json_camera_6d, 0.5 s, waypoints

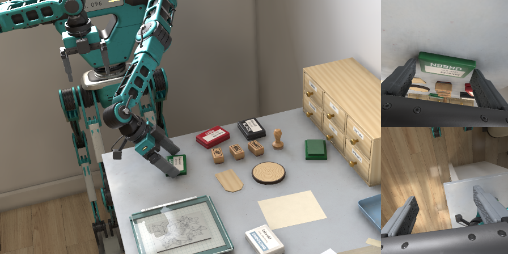R -286 -154 1612, 10 83 54, 96 -22 17, 94. L -47 94 1585, 69 60 41, -2 -55 84, 94. Camera 957, -10 -83 -54
{"right": {"position": [-0.286, -0.154, 1.612], "rotation": [-0.259, -0.507, 0.822, 0.961, -0.223, 0.166], "gripper": 0.094}, "left": {"position": [-0.047, 0.094, 1.585], "rotation": [-0.722, 0.588, 0.365, -0.021, -0.545, 0.838], "gripper": 0.094}}

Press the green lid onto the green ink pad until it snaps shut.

{"right": {"position": [-0.286, -0.154, 1.612], "rotation": [-0.259, -0.507, 0.822, 0.961, -0.223, 0.166], "gripper": 0.094}, "left": {"position": [-0.046, 0.095, 1.586], "rotation": [-0.722, 0.588, 0.365, -0.020, -0.545, 0.838], "gripper": 0.066}}
